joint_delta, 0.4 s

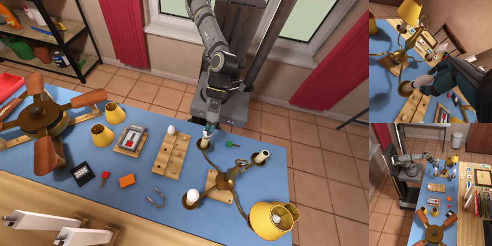R joints 124 46 140 139 -52 49 42, 367 8 1009, 1 0 -100, 100 0 1, 21, tips 13 16 104, 13 63 105, 5 36 62. Torso joints 498. Base. Camera 704 -23 1511, -54 -10 -83, -27 96 6

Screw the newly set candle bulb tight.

R341672347435546571086499t500500500i500499500m500500500 B500500500
